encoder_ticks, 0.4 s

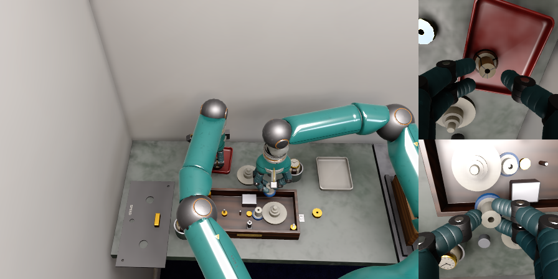R joints 141 47 -80 93 112 -93 17, 488 -7 912, -1 0 -100, 49 87 0, 9, tips 0 -14 145, 12 12 146, -12 13 147. L joints 136 37 -94 49 -71 85 18, 686 66 862, 10 -4 -99, 92 -38 11, 25, tips 0 22 145, 12 -21 146, -12 -21 146. Torso joints 294. Base. Camera -27 391 1963, 56 -24 -79, -45 -89 -4
3648,2579,1133,3107,3319,990,2239,9,0,-14,145,12,12,146,-12,13,147,3600,2471,979,2606,1241,3011,2248,25,0,22,145,12,-21,146,-12,-21,146,294,0,0,2048

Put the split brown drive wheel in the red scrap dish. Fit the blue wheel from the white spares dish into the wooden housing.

3658,2428,1130,2973,3303,998,2254,0,0,-5,141,12,5,144,-12,5,143,3593,2633,1016,2766,1241,3048,1930,28,0,23,146,12,-22,146,-12,-22,147,293,0,0,2048
